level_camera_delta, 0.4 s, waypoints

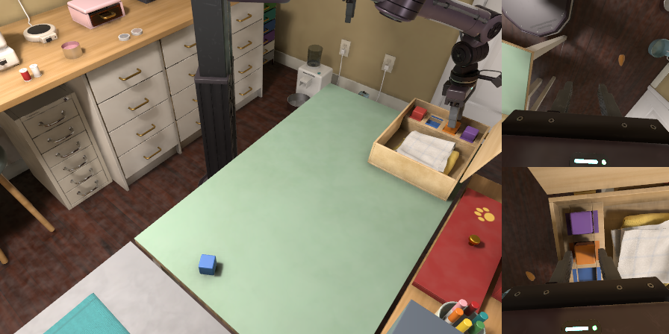R 602 671 844, 15 98 -14, -65 0 -76, 41. L 365 573 1338, 6 100 -3, 41 0 91, 41. Base. Camera 759, -1 72 70, 100 1 0

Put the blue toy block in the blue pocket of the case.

R495473500500499500500 L500500500500500500500 B500500500
